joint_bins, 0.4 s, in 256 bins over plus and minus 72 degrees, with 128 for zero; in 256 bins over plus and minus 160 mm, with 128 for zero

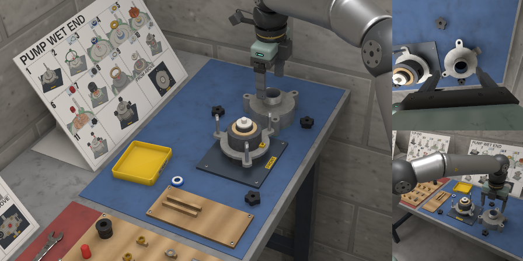R joints 50 37 19 67 -11 77 -33, 511 -393 970, 0 0 -100, 0 -100 0, 88. Torso joints 404. Camera 71 607 1714, 43 -65 -62, -87 -49 -8

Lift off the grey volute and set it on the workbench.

123 114 130 144 131 126 137 204 128
